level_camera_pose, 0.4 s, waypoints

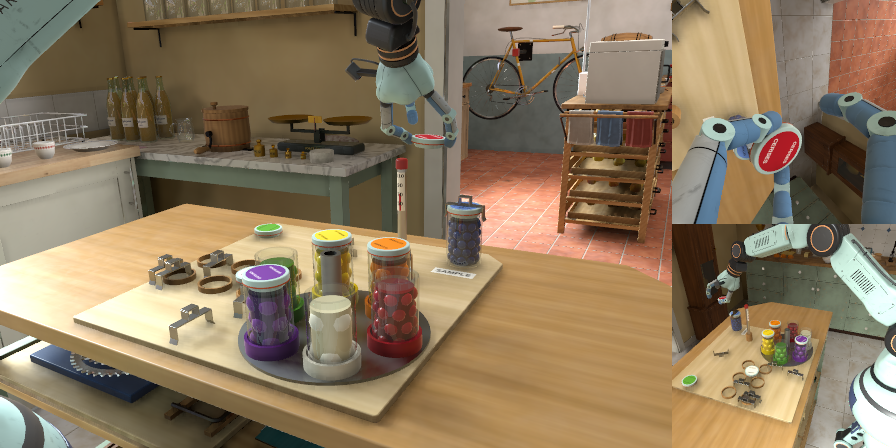R 127 141 948, 22 85 48, 86 -40 32, 62, tips 0 -11 145, 39 22 147, -54 28 146. Base. Camera 366, -1 30 95, 100 4 0
R532535487522585548586460532062t500500500i500500500m500500500 B500500500

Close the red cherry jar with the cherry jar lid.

R519525461499585553560458568047t500505498i501500500m510493500
